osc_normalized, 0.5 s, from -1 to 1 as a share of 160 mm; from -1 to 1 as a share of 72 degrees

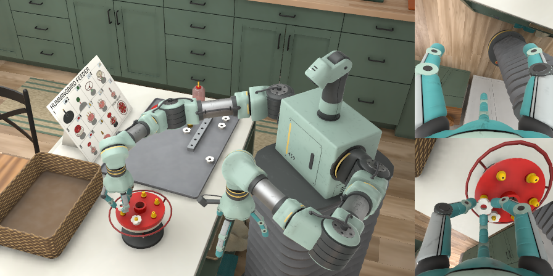R 628 -239 169, 0 0 -100, -87 49 0, 29, tips 0 -24 146, 20 11 146, -18 10 146. L 429 143 324, 0 0 -100, 0 -100 0, 142, tips 0 82 147, 71 -41 147, -71 -41 147. Base. Camera 921 884 1362, -37 -68 -63, -88 47 1

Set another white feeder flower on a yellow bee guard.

[0.000, 0.000, 0.000, 0.000, 0.000, 0.000, 0.80, 0.000, 0.010, -0.008, 0.000, 0.000, 0.000, -0.006, 0.001, 0.001, -0.001, -0.001, 0.001, 0.000, 0.000, 0.000, -1.00, 0.000, 0.000, 0.000, 0.000, 0.000, 0.000, 0.000, 0.000, 0.000, 0.000, 0.000, 0.000]
